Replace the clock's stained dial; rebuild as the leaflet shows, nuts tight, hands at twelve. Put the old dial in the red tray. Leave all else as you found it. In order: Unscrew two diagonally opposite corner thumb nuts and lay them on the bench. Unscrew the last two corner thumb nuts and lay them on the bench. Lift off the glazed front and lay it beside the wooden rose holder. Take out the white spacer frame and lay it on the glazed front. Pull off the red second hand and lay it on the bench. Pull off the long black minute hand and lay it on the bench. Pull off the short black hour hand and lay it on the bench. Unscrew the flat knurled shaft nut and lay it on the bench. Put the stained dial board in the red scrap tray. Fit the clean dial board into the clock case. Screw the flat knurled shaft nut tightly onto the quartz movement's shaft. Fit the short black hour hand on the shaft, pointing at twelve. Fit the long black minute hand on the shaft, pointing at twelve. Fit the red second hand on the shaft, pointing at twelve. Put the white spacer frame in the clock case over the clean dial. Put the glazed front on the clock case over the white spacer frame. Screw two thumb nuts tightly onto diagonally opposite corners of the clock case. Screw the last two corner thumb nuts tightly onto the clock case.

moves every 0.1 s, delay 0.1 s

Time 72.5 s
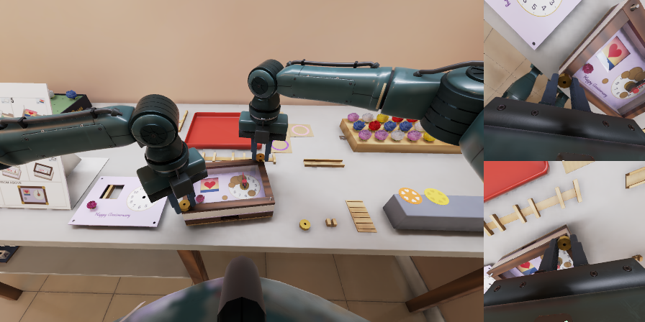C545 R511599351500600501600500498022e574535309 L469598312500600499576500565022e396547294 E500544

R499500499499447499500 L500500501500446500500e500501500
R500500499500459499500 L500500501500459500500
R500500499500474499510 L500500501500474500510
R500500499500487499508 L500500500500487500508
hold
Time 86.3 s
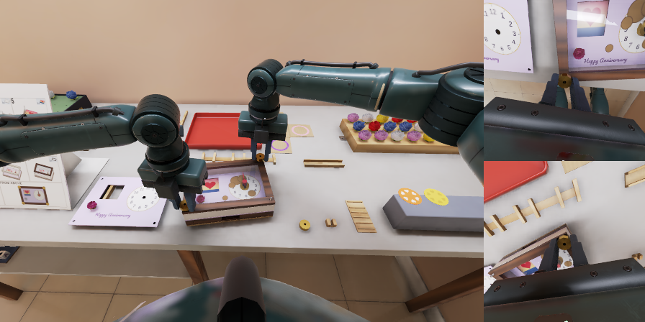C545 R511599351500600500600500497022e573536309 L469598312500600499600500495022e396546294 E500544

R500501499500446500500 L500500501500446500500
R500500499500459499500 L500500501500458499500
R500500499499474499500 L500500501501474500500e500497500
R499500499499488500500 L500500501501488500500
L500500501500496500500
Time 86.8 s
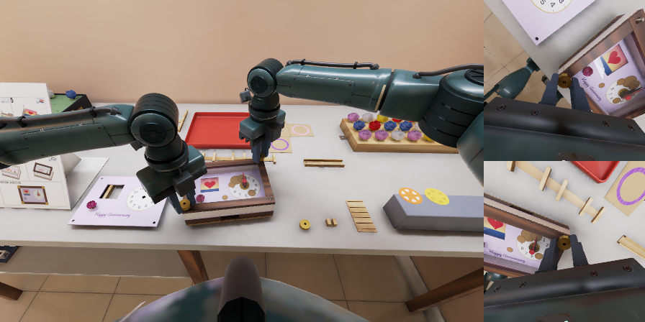C545 R511599351500600500569500572022e574536309 L470598312500600500570500571022e396546294 E500544

R500500499500499500500
hold
hold
R499497500 L500496500
R499493500 L500493500
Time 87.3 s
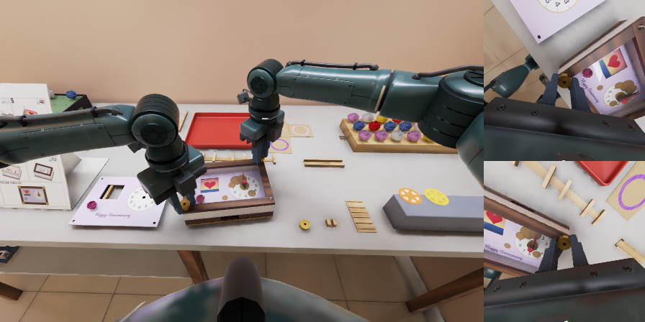C545 R511599351500600500568499574022e574536309 L470598312500600499569500573022e396546294 E500544

L500494500
R500497500
hold
L500500500
R501499500500502500500 L499498501
R505493500500510500500 L496492507
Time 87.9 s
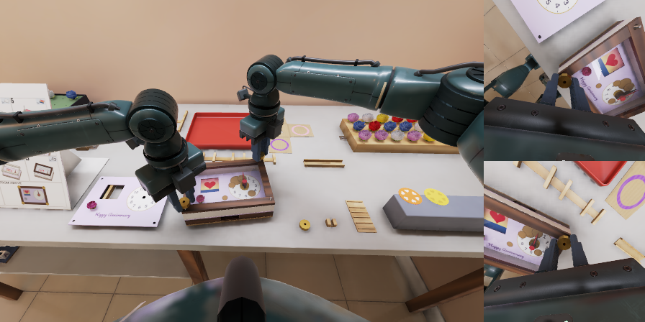C545 R511597350500600500568500573022e574535309 L470596312500600500569500572022e396545294 E500544

R510488500500520500500 L492488515
R516490501500530501500 L485491527
R520496501500538501500e518494494 L478496538
R522500501500541500500e517494494 L475500544
R522500501500542500500e517498494 L474501545
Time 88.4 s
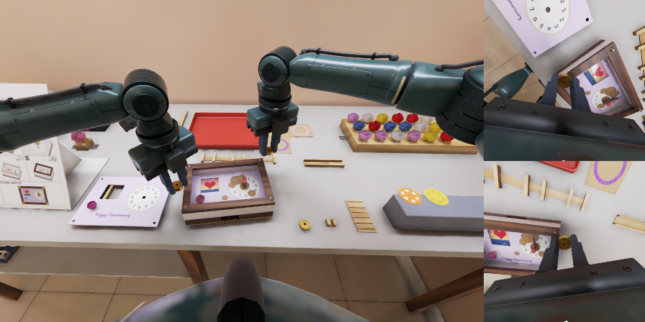C545 R517594351500600500592500539022e579533308 L463592323500600499569500572022e394544293 E500544

R522502501500542500500e516499494 L474501545
R521506501500540500500e515500494 L474500545
R517520501500533500500 L474501545
R512534500500524500500 L476504543
R507539500500513500500 L482520534
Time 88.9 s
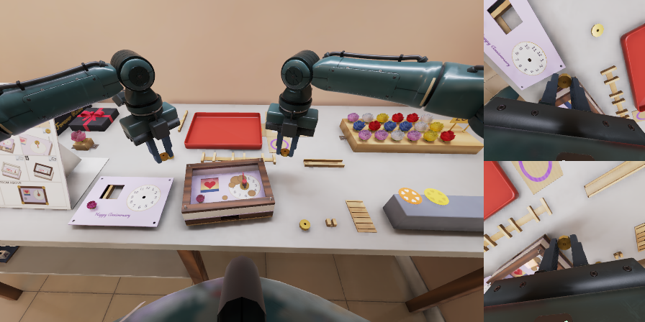C545 R528597352500600500595500468022e587534305 L450592347501600499569500572022e396543294 E500544

R502536500 L488535522
R500528500 L494541509
R499518500 L499538502e503513501
R500510500 L501529500500500501500
R500507501 L501519500
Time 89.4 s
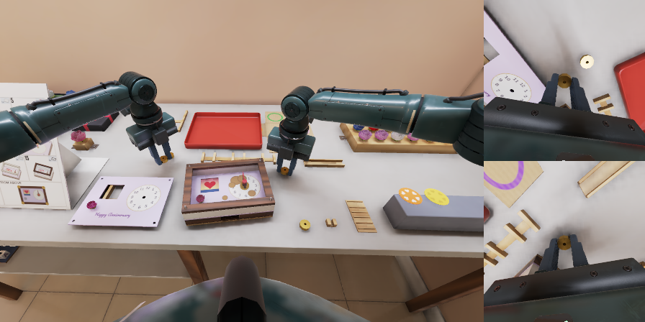C545 R530614351500600500591500458022e587543305 L444610358500600500569500572022e400550296 E500544

L500512499
R500501500 L500507499
L500504500
R500502500500500500514 L500503500500500500514
hold
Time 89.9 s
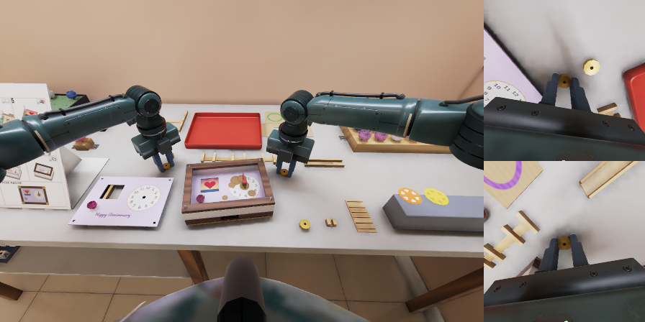C544 R530615352500600501591500458022e587543306 L444614358500600500569500572022e400552296 E500544

R500501500
Re500496500
hold
hold
hold
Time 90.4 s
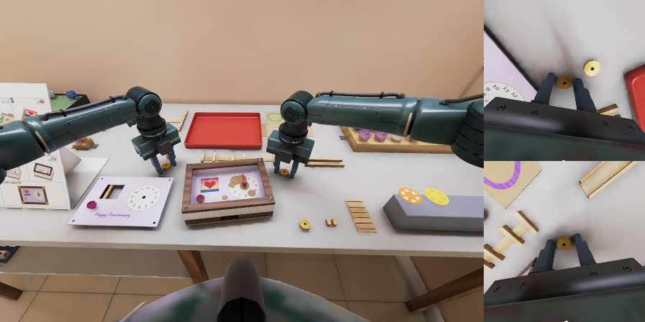C545 R530616351500600500591500458036e587542305 L444614358500600500569500572036e400552296 E500544

R500487500 L500486500
R500473500 L500471500
R499460499500501500500 L500458500
R496457495499503500497 L500453499500503500500
R485465484500512500500e498478499 L497457492500516500500e493479496
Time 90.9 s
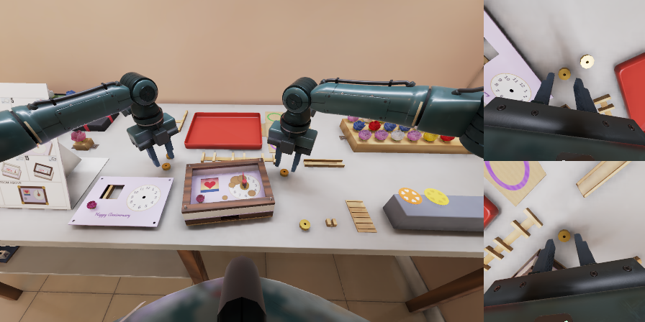C545 R530606351500600501590500457036e588538305 L444604358500600500569500572036e399548296 E500544

R473478473500522500500 L493467483500530500500
R465490466500527500500 L490481478500539500500
R463498463500529500497 L490491477499543500500
R463500463500530501500 L491496476499544500500
R463500463500531501500 L491497475500545500500
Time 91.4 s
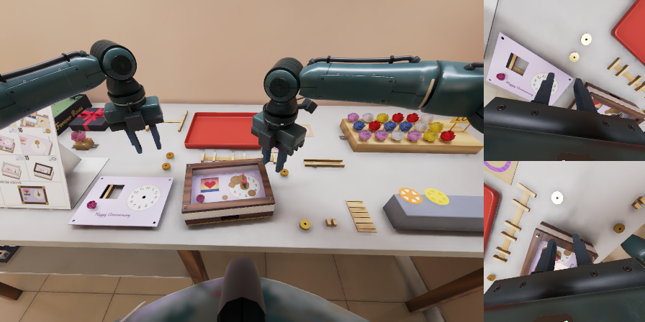C545 R516595337501600501568500427030e584530306 L440589349500600500597500526036e392542291 E500544

R464500463499530501500e477493506 L490497475500545500500e482497482
R466501465499529500500e474492506 L490497475499544500500e482496483
R471502471500525500500 L490496475499544500500e484497482
R478503478500519501500 L490497475499545500500
R488503488500510501500 L490496476500545500500
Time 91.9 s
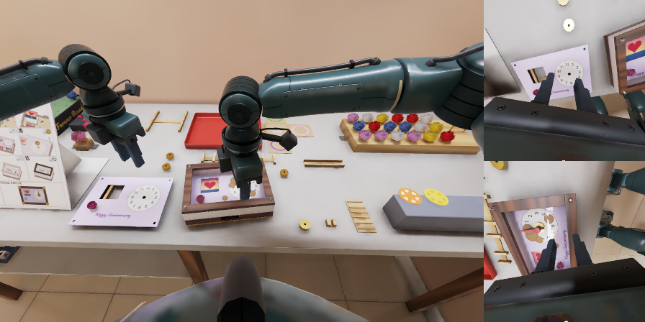C545 R498595318501600501522500402030e572528309 L435587335500600500585500447036e383541281 E500544

R496501496 L491496476500545500500
L491497476500544500500
R500500500499500500500 L491497478500540500500
L494498486499525500500
L498499495499509501500
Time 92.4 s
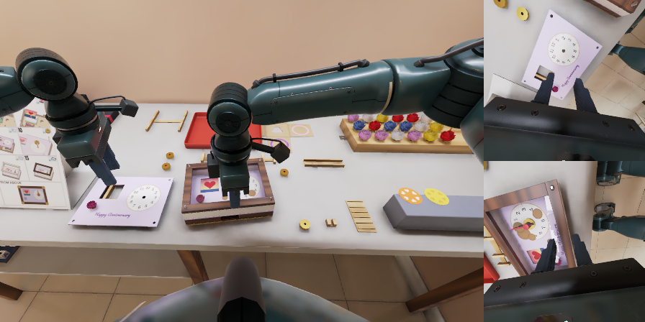C545 R495596315500600500513500401030e569528309 L430585322501600500515500401036e375541270 E500544

hold
L500500501500500500500
hold
L500500500
R501501500
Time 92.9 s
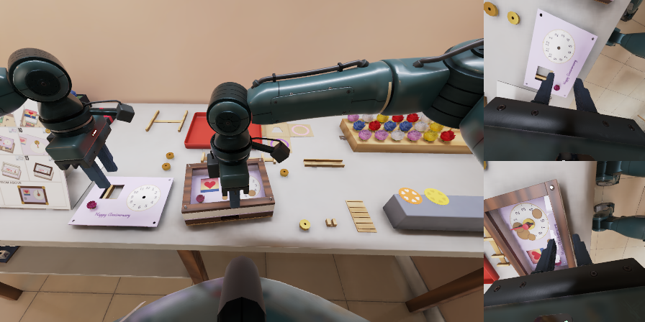C545 R495596315500600500513500401030e569528309 L429585321500600500512500401036e375541270 E500544

R502508500
R502515499
R501516499
R501512500
R500506500
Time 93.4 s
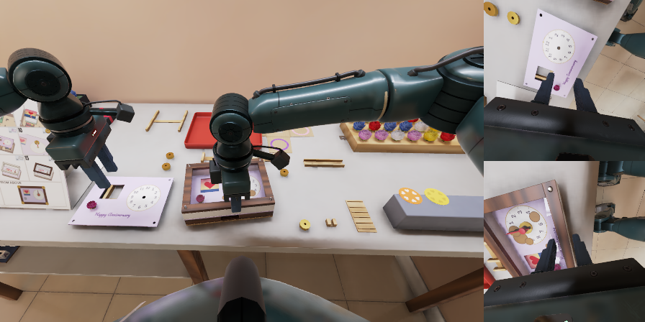C545 R496601315500600500513500401030e569531310 L430585321500600500512500401036e375541270 E500544

R500502500
hold
R500500500500500500470
hold
hold
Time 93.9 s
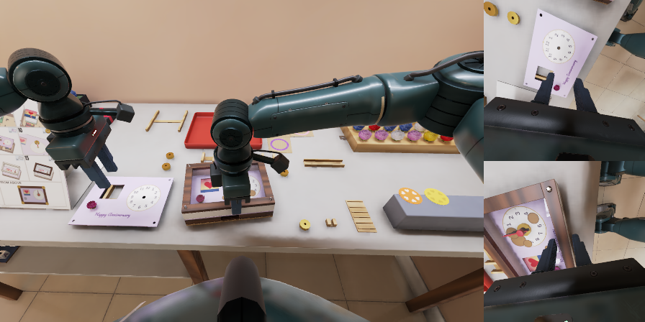C545 R496602315500600500513500401024e569531310 L430585321500600500512500401036e375541270 E500544

hold
hold
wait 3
R500494500
R500488500
R500484500
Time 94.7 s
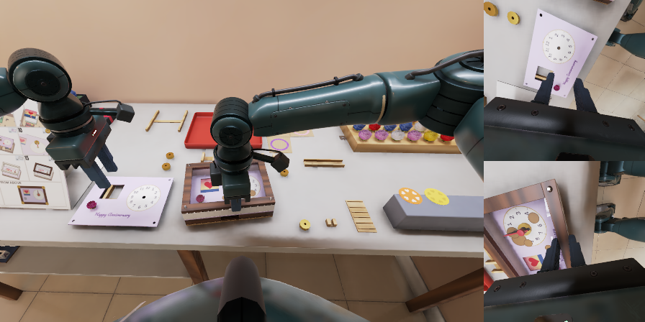C545 R496600315500600500513500401017e570530309 L430585321500600500512500401036e375541270 E500544

R500485500
R500490500
Re500494499
hold
hold
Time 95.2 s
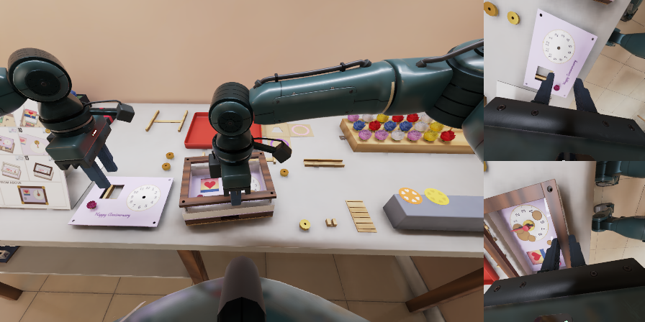C545 R496596315500600500513500401017e570528309 L430585321500600500512500401036e375541270 E500544

R506489501
R515480502501501500500
R532483505
R546494506500502500500
R554499507e549499482
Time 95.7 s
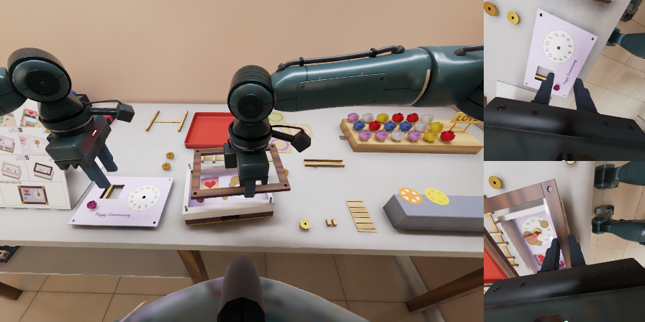C545 R505590316500600501512501401017e577525307 L430585321500600500512500401036e375541270 E500544

R556500507500502500500
R556499508
R555500508500502499500
R555500507
R555500507500502500500e537503468
